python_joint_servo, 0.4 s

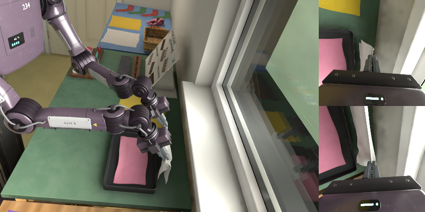R joints 33 -7 -13 67 -4 -66 -86, 708 -54 147, 54 15 -83, 80 22 56, 2. L joints 28 3 -32 79 32 -76 -76, 660 119 146, 54 15 -83, 80 22 56, 2. Torso joints 794. Base. Camera 737 -670 846, -11 78 -61, 95 26 16
right.servo_j([0.570, -0.121, -0.235, 1.177, -0.065, -1.154, -1.506])
right.gripper.move(0.002)
left.servo_j([0.492, 0.050, -0.560, 1.378, 0.558, -1.319, -1.321])
left.gripper.move(0.002)
torso.move(0.794)
base.move(0.000, 0.000, 0.000)

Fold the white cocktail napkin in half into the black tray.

right.servo_j([0.570, -0.120, -0.237, 1.163, -0.065, -1.140, -1.505])
right.gripper.move(0.000)
left.servo_j([0.487, 0.048, -0.556, 1.371, 0.553, -1.305, -1.319])
left.gripper.move(0.000)
